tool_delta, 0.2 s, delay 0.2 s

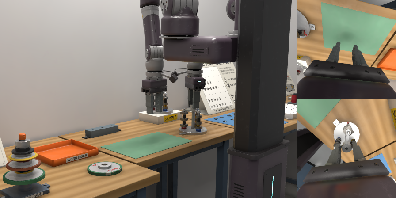R 197 325 1698, -1 100 0, -30 0 95, 37. L 24 317 1542, 0 100 1, -71 0 -71, 39. Base. Camera 446, 0 17 98, 100 0 0

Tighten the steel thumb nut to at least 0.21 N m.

R499500500500500404500 L500500500 B500500500
